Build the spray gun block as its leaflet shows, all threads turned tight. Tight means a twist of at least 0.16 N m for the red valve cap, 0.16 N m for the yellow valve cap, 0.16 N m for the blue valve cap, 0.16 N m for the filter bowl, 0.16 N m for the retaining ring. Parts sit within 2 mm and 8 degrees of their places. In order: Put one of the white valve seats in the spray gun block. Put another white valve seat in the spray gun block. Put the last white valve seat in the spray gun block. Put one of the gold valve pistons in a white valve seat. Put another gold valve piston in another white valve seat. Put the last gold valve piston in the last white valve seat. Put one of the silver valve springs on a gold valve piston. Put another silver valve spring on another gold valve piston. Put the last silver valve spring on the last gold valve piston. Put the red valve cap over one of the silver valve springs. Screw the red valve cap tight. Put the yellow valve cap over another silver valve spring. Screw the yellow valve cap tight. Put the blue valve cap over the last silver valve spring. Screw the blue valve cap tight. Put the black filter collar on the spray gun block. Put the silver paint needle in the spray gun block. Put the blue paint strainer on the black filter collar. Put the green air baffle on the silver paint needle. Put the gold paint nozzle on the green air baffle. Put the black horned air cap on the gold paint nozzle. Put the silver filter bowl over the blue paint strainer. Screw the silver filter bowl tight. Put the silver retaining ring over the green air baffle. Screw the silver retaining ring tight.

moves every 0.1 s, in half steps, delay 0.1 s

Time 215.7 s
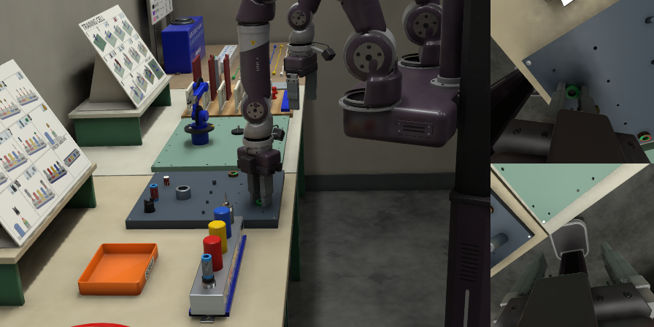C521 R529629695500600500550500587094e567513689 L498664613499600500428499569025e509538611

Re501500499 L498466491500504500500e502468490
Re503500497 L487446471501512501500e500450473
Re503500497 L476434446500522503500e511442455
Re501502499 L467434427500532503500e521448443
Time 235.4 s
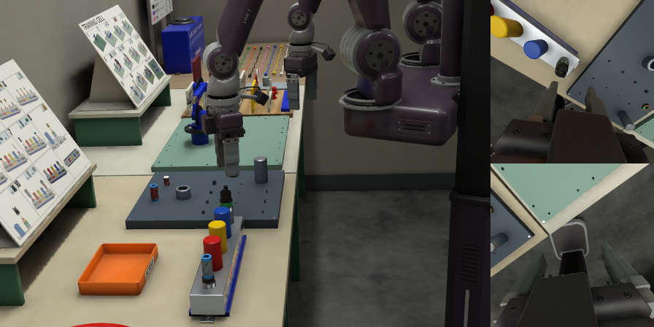C521 R529629695500600501550500587094e567514689 L482631587499600500465500593049e520516593

L530508602501472499500
L530512602503470500500
L530514602503470500500
L529516603503468500500
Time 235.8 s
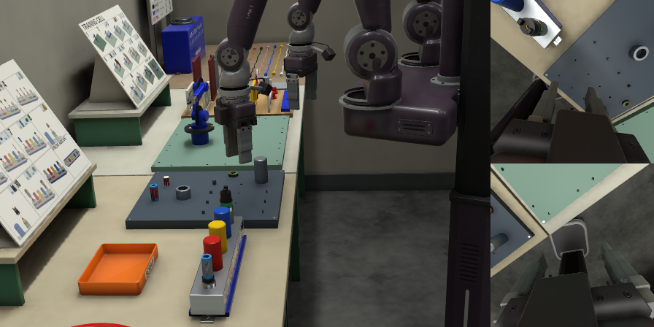C521 R529629695500600501550500587094e567514689 L488633608499600499447500585049e522516605

L529518603503470500500
L529520601503472500500
L529522601503472500500
L528526596503476500500
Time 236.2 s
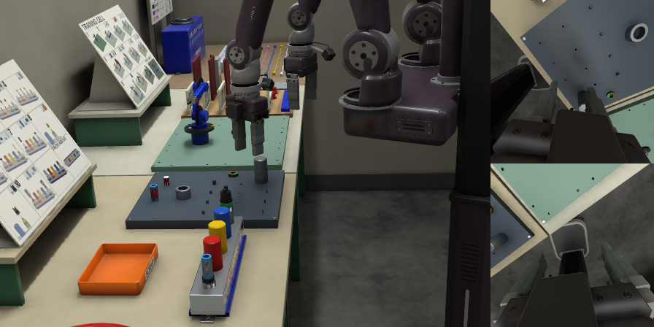C521 R529629695500600501550500587094e567514689 L493637630499600499429500571049e522518617

L525528588504482499500
L519526563504488499500
L514522539503492500500
L508514515
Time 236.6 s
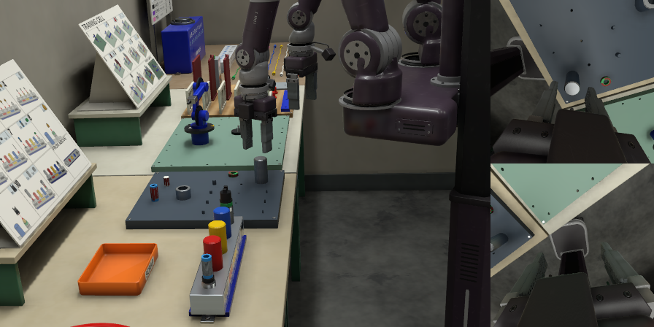C521 R529629696500600500550500587094e567514689 L498644649500600500420500559049e522524630

hold
hold
hold
hold
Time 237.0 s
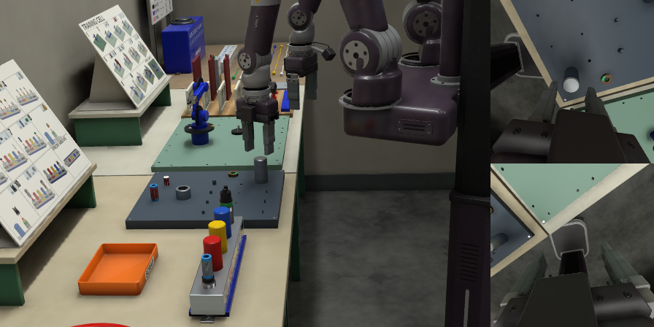C521 R529629695500600500550500587094e567514689 L499645650499600500419499559049e522525631

hold
L503512497
L504526496
L503534497
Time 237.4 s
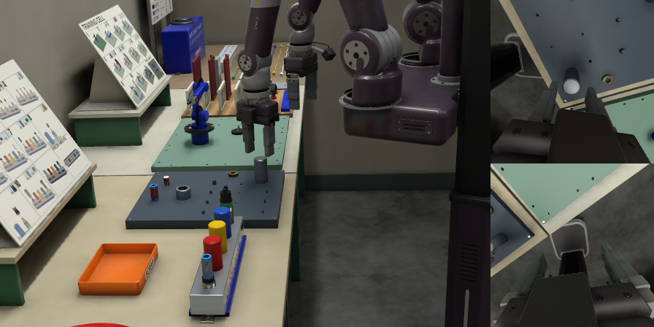C521 R529629695500600500550500587094e567514689 L499647650500600500419500559049e521526631

L501536499
L503530500
L503520500
hold
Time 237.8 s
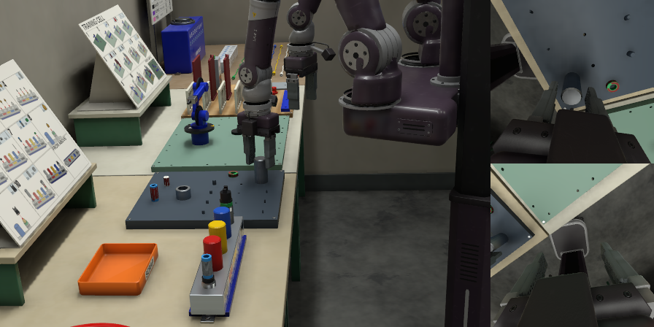C521 R529629696500600500550500587094e567514689 L499654650500600500419500559049e518531634

L501500499
hold
L501498499500500500460
L501498499500500500460
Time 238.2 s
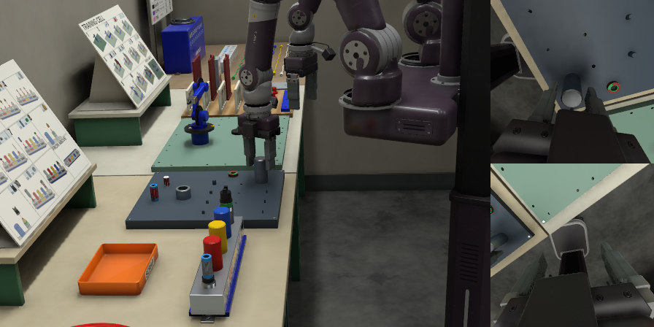C521 R529629695500600500550500587094e567514689 L499655649500600501419499559046e517532634

L501498499500500500468
hold
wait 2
L501482499500498500500
L500464494500494500500
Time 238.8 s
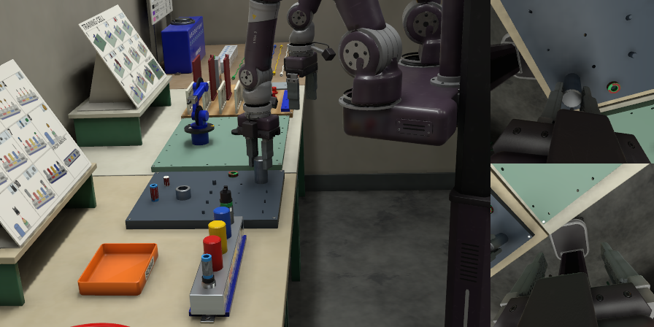C521 R529629696500600500550500587094e567514689 L499653649500600501419499558032e518531634

L496444471500482500500
L492430443500470500500
L489432419500462500500
L484444404500456500500
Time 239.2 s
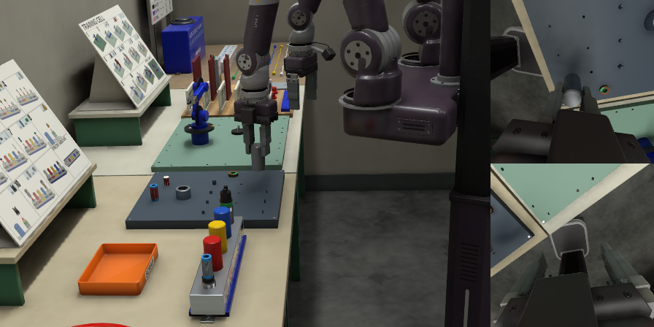C521 R529629696500600500550500587094e567514689 L497642641499600502411499545032e521523626

L480454397500448500500e521468427
L483462394499444499500
L483466391497440500500
Re493494501 L483470391497438500500e509488468
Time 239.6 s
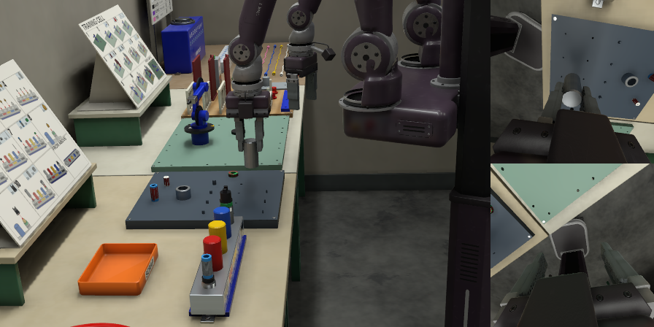C521 R529629695500600500550500587094e568514689 L493632617499600503400499503032e527514607

L482474390499434499500e507492445
L480478389499432499500e504496451
L482482387499430499500e501498450
Re501500499 L483482389499430499500e494498452
